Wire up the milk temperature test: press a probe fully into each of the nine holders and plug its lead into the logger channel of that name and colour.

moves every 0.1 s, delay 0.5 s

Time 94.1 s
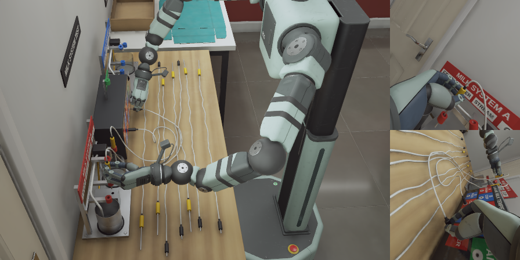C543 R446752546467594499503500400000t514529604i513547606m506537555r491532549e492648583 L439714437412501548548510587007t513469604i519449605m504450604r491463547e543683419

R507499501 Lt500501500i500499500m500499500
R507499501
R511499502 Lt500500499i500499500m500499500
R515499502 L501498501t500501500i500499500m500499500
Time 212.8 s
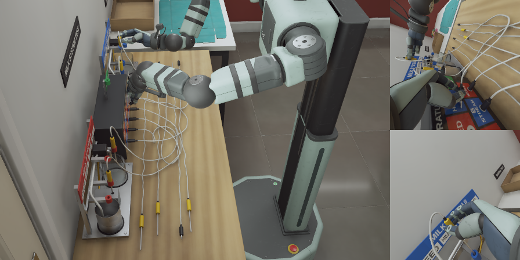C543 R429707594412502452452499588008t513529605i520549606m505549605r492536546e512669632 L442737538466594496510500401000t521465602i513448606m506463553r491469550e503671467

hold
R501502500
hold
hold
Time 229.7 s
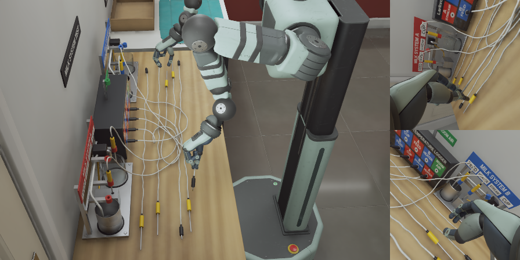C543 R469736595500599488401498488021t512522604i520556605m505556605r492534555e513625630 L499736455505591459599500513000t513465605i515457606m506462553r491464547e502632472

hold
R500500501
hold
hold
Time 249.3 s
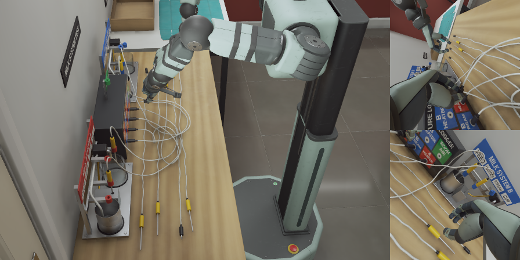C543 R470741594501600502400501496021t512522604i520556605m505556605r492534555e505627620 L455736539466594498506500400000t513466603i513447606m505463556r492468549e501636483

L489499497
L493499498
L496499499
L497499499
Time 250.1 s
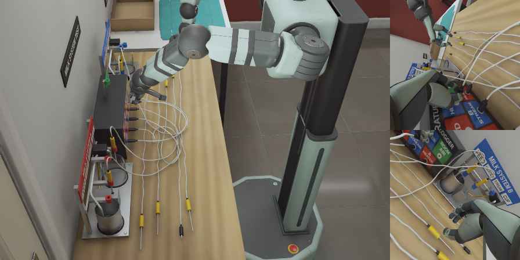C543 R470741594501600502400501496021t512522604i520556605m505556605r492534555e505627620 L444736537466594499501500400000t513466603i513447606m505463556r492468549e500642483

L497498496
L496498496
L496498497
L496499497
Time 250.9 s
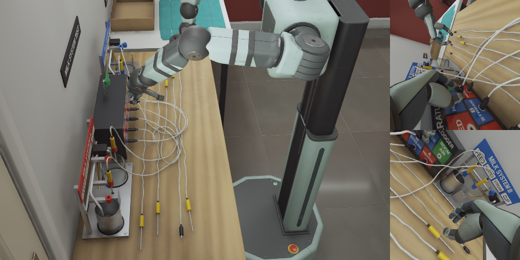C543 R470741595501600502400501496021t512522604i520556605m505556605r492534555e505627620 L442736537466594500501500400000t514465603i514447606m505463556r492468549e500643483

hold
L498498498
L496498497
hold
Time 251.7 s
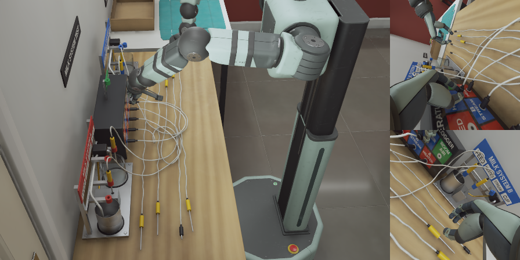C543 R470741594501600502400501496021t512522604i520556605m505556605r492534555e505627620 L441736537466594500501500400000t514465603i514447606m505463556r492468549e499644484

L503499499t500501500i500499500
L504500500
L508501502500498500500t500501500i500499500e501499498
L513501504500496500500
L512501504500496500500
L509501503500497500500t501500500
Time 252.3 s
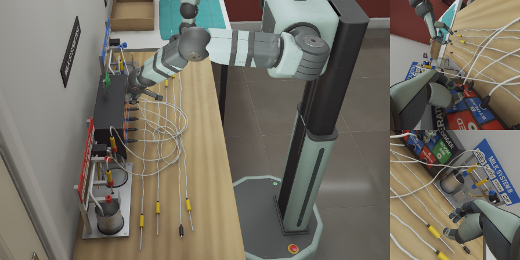C543 R470741594501600502400501496021t512522604i520556605m505556605r492534555e505627620 L441736537466594500501500400000t515466603i513446606m505463556r492468549e499644484

Lt501500499
hold
L501499499
Lt500499500
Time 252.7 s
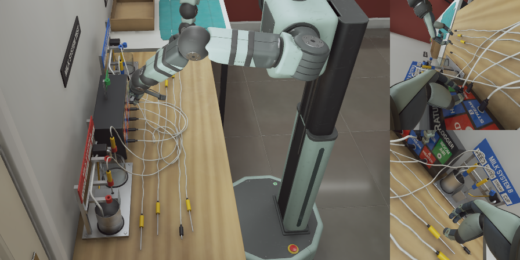C543 R469741594501600502400501496021t512522604i520556605m505556605r492534555e505627620 L444737537466594498504500400001t514468603i514445607m505463556r492468549e500642483

Lt498504502i500507499m500501506r500498506
Lt498501502i500510499
Lt498500501
Lt499496500i501507499
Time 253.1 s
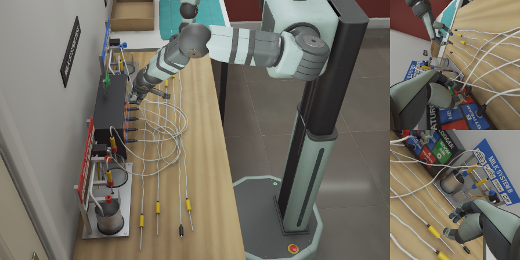C543 R470741595501600502400501496021t512522604i520556605m505556605r492534555e505627620 L446737538466594497507500400002t515469603i514445607m505463556r492468549e500641484

Lt500495500i501505499
Lt500496499i501505498
Lt501489496i502512495m500500498r500500498
Lt501483493i503519492m500500497
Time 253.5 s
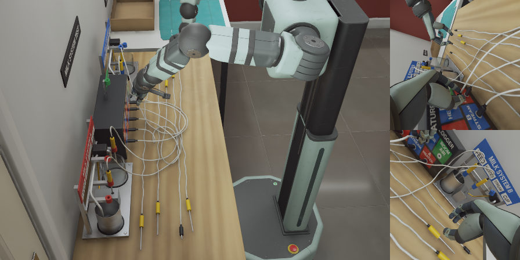C543 R470741594501600502400501496021t512522604i520556605m505556605r492534555e505627620 L446737538466594497507500400001t513471604i513451606m505464561r492467554e500641484

Lt501482493i503519492r500500497
Lt501485495i502516494m500500497
Lt500491497i501510497m500500497r500500498
Lr500500498
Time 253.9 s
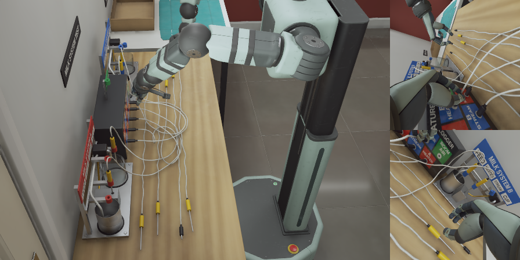C543 R470741594501600502400501496021t512522604i520556605m505556605r492534555e505627620 L446737538466594497507500400000t513469605i514454606m505464562r492466555e500641484

Lt500490497m500500497r500500498
Li502511496r500502498
hold
Lt501488496
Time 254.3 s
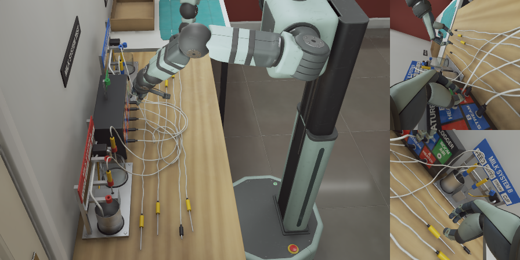C543 R470741594501600502400501496021t512522604i520556605m505556605r492534555e505627620 L446737538466594497507500400000t513469605i515456606m505464558r492466552e500641484

hold
hold
hold
hold
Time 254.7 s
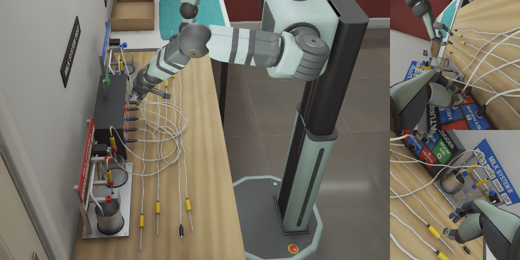C543 R470741594501600502400501496021t512522604i520556605m505556605r492534555e505627620 L446737538466594497507500400000t513470605i514456606m505464555r492467550e500641484

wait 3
L498499499
L495499498
L492498497
L490498497
L488498496
L489499496
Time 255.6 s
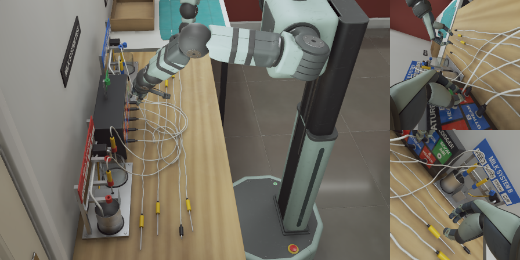C543 R470741594501600502400501496021t512522604i520556605m505556605r492534555e505627620 L446737538466594497507500400000t513469605i515456606m505464555r492468549e500641484

L489499495
L488498495
hold
L488499495i500509497
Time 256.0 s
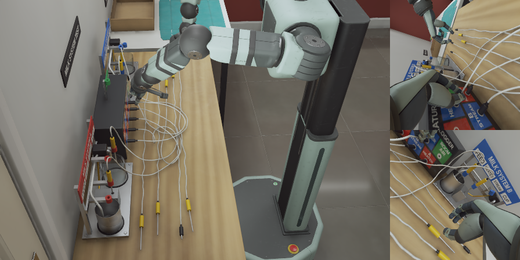C543 R470741595501600502400501496021t512522604i520556605m505556605r492534555e505627620 L444737538467594498506500400000t515469605i515456606m505464555r492468549e500643484

hold
hold
L495499495t496500500i499496499m500500505r500498506
L502498496t495504500i498492498
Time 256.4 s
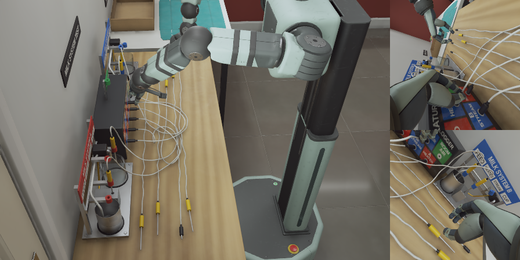C543 R470741595501600502400501496021t512522604i520556605m505556605r492534555e505627620 L444737538468595498506500400000t516469605i515455606m505464555r492468549e500644484

L504498496t495509499i498487496m500500505
L505495498500499501500t495511499i497486496m500499504
L509488500499496500500t499508500i498488498m500500502
L513481500498491500500t501503500i499498502m500500502
L516476498496487501500t502499501i500504503
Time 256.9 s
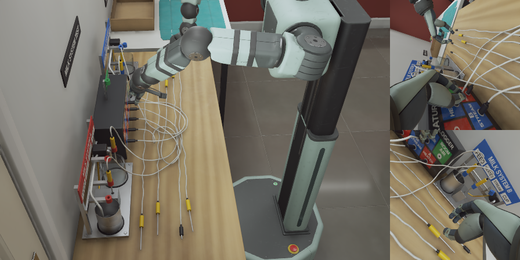C543 R470741595501600502400501496021t512522604i520556605m505556605r492534555e505627619 L444737538467594498506500400000t516469605i514454606m505464556r492468550e500644484

L518474494495484501500
L519478484493483501500t501499500
L520484472492484502500
L521490462492484503500e511475496
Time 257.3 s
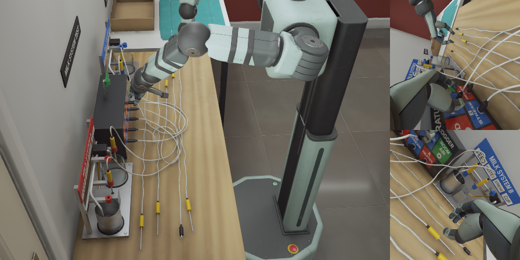C543 R469741594501600503400501496021t512522604i520556605m505556605r492534555e505627620 L445735537466594496509499400014t511478604i512440602m505463562r492466555e500639484

L521493456491484503500e509480494
L521494454491485503500e509483497
L521495454490485503500
L522496453490485503500
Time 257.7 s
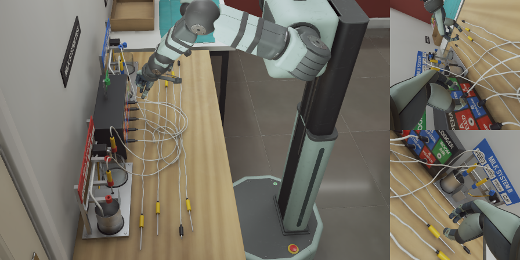C543 R470741595501600502400501496021t512522604i520556605m505556605r492534555e505627620 L452725534467593482531492405012t512478605i512443605m505464562r492466555e505623486

L521495454491485503500
L521496454491484503500
L520497453492484503500
L518500452495484503500
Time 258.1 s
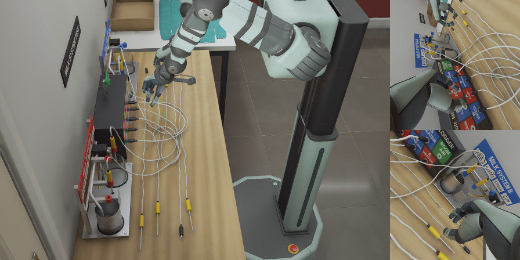C543 R470741594501600502400501496021t512522604i520556605m505556605r492534555e505627620 L461721516469588463552483416012t513478604i512443605m505464562r492466555e509613484

L515503451499484503500
L513507450503484504500
L511510450506485504500
L510511450508485504500e496510452
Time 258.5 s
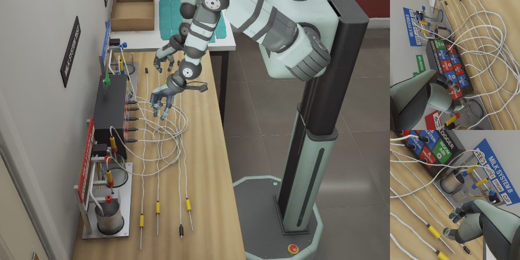C543 R470741595501600502400501496021t512522604i520556605m505556605r492534555e505627620 L470719496476580445571476433012t513478604i512443605m505464562r492466555e513608486

L509511450509485505500
L510511451509485505500
L510511451509485505500
L509511451508485505500
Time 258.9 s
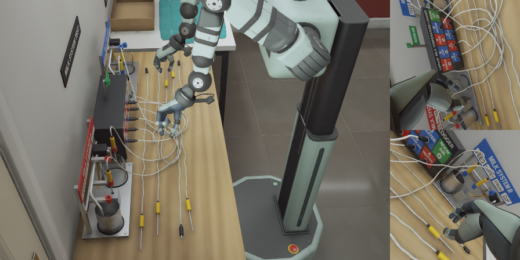C543 R470741595501600502400501496021t512522604i520556605m505556605r492534555e505627620 L477720475485578439585479453012t513478604i512443605m505464562r492466555e512608481

L509512451508485505500
L509514451508486504500
L509517452508487503500
L508518459507490502500
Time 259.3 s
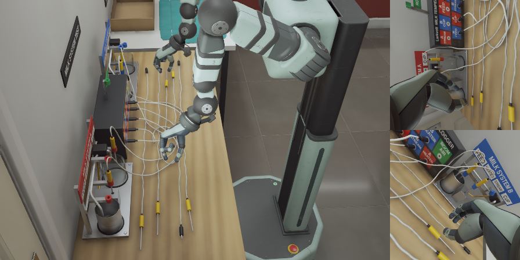C543 R469741594501600502400501496021t512522604i520556605m505556605r492534555e505627620 L481725454493585447595490471012t513478604i512443605m505464562r492466555e512612459

L506517468505493502500e513519475
L505514477503496501500
L504509486502498501500
L502504494501499500500
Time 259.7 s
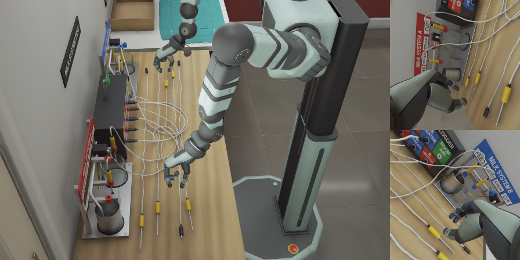C543 R470741594501600502400501496021t512522604i520556605m505556605r492534555e505627620 L485732433498590457600498492012t513478604i512443605m505464562r492466555e521618438

L501501498
hold
L501499501
hold
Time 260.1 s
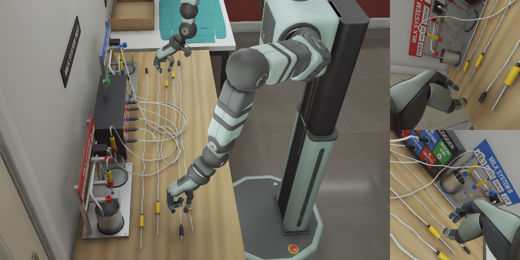C543 R470741594501600503400501496021t512522604i520556605m505556605r492534555e505627620 L488739418501594465600501504012t513478604i512443605m505464562r492466555e527625426

hold
hold
hold
L501499501
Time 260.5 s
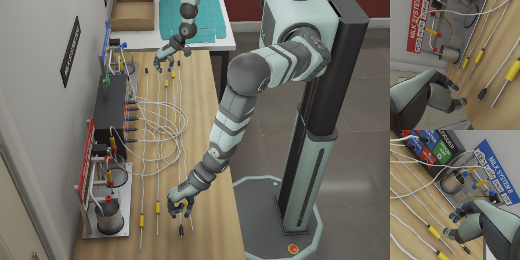C543 R470741594501600503400501496021t512522604i520556605m505556605r492534555e505627620 L489741417501594466600500505012t513478604i512443605m505464562r492466555e527626425

L501499502
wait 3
R502513501
R502527501
R502536501500499500500
R502536501
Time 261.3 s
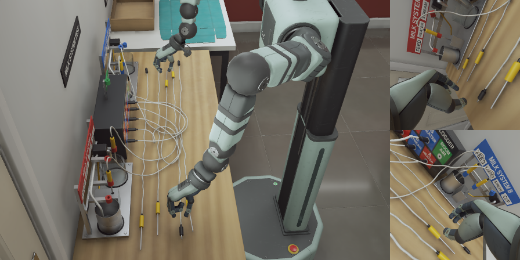C543 R470741594501600503400501496021t512522604i520556605m505556605r492534555e505627620 L488741417501594466600501505012t513478604i512443605m505464562r492466555e527626425

R502527501
R501516500
R501507500
L501499500
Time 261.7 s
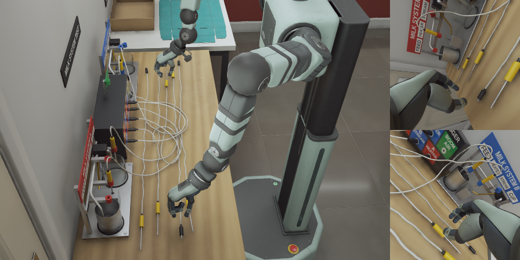C543 R470749594501600503400501496021t512522604i520556605m505556605r492534555e503632619 L489741417501594466600500505012t513478604i512443605m505464562r492466555e527626425

Rt500501500
Rt501508498i500497499m500497499r500500499
Rt501514496i499494498m500494498r500500497
Rt502516495i499493498m500493498
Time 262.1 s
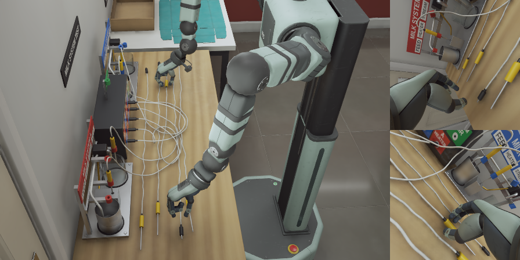C543 R470759594501600503400501495021t512522604i520556605m505556605r492534555e500643617 L488741417501594466600500505012t513478604i512443605m505464562r492466555e527626425

Rt501511497i499494499
Rt501507498r500500498
Rm500496499r500500498
Rt501508498i499494499m500495499r500500498
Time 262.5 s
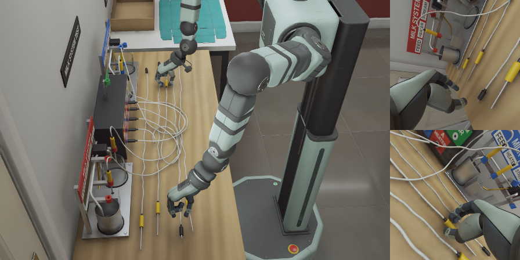C543 R470759594501600502400501495016t513526603i520555605m505555604r492534555e500643617 L488741417501594466600500505012t513478604i512443605m505464562r492466555e527626426

Rr500500498
Rt501509497i500494498m500495498r500500498
Rt501510497i500493498m500494498r500500498
R502498500r500501498
R502487499499501501500
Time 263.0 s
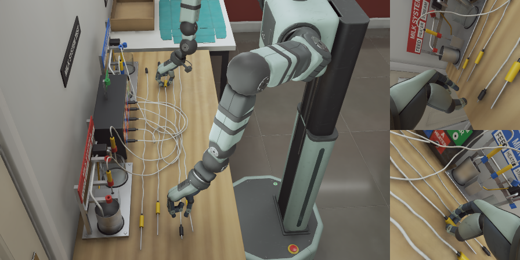C543 R470759594501600503400501495008t513531602i519552604m505552604r492534551e500643617 L488741417501594466600500505012t513478604i512443605m505464562r492466555e527626426

R501474498497501502500t501512496m499494498
R501460496496502504500
R501452495494502505500r499501499e519466517
R498450497491503507500e525469523
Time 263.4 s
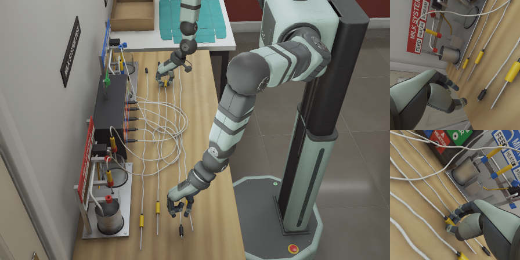C543 R470759594501600503400501495008t513531603i520551605m506551604r492534549e500643617 L488741417501594466600500505012t513478604i512443605m505464562r492466555e527626426

R496453499489504509500e528476526
R494458501487505511500e528486527
R492464503487505511500e528495528
R491466503486505511500
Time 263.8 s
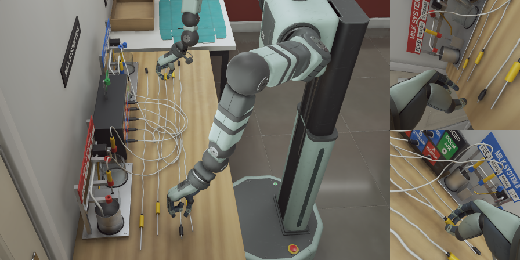C543 R470746593497600498400497498008t513531603i520551605m505551604r492535548e503635620 L488741417501594466600500505012t513478604i512443605m505464562r492466555e527626425

R491467502486505511500
R490468502486506512500
R490469502487506512500
R489472501487505511500
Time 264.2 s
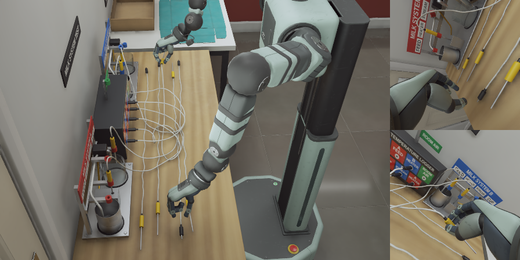C543 R467727592483597482402483506008t513531603i520551605m505551604r491536547e515624631 L488741417501594466600500505012t513478604i512443605m505464562r492466555e527626426

R487475499486505511500
R484477498486505512500
R484478497487505512500
R484478497487505511500
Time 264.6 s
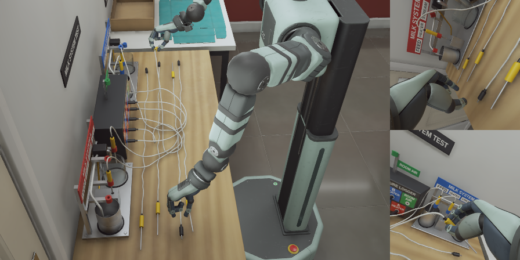C543 R462713592465587465406470519008t513531603i520551605m505551604r491536547e526625642 L488741417501594466600500505012t513478604i512443605m505464562r492466555e527626426

R483479497486505511500
R480482496486505512500
R476487496487505511500
R471496496489504509500
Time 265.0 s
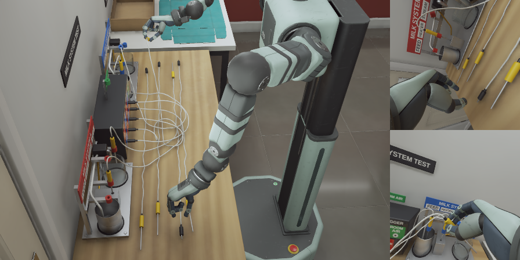C543 R455702591448571452414460533008t513531603i520551605m505551604r491536547e531631647 L488741417501594466600500505012t513478604i512443605m505464562r492466555e527626426

R469503496492503508500
R476506496495502505500
R485505497496502503500
R494502499
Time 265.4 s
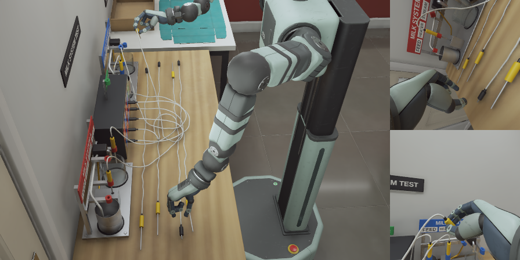C543 R446693590434551445425455548008t513531603i520551605m505551605r491536547e527638646 L488741417501594465600500505012t513478604i512443605m505464562r492466555e527626426

hold
R501499501
R501499501
hold
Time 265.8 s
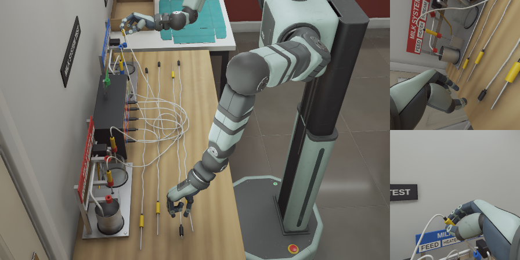C543 R433694588428539443431454556008t513531603i520551605m505551605r491536547e516644638 L488741417501594466600500505012t513478604i512443605m505464562r492466555e527626426

hold
hold
hold
R502499501t503512495i499493498
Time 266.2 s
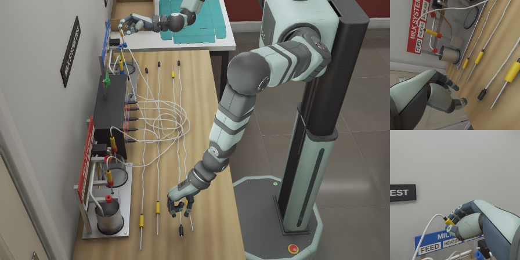C543 R432695588427537443432454557008t513531603i520551605m505551605r491536547e514645637 L489741417501594466600501505012t513478604i512443605m505464562r492466555e527626426

hold
hold
R501499501
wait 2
R496505505499501499500
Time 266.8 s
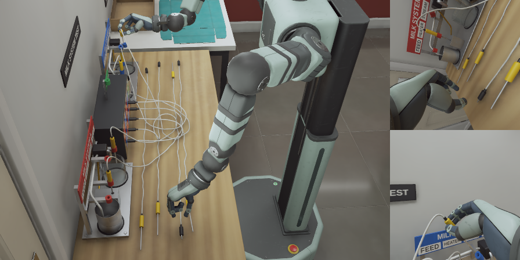C543 R432695588427538443432454557008t513531603i520551605m505551605r491536547e514645637 L488741417501594466600500505012t513478604i512443605m505464562r492466555e527626426

R491510509498501498500
R491510508
R493507506
R496506505
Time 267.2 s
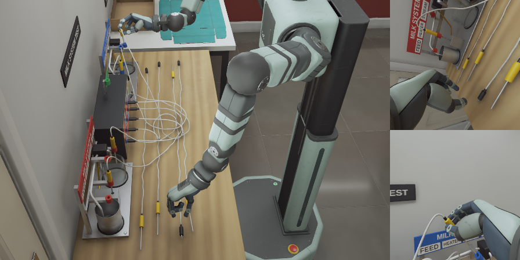C543 R432695588427538443432454557008t514530603i520551605m505551605r491536547e514645637 L488741417501594466600500505012t513478604i512443605m505464562r492466555e527626426

R498505504
R500505503
R501503503500501500500
R501501502
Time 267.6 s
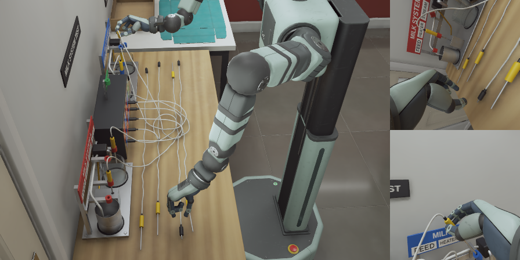C543 R429698591427538443431456558008t514530603i520551605m505551605r491536547e513646636 L488741417501594466600500505012t513478604i512443605m505464562r492466555e527626426

hold
hold
R501505504
R501511508
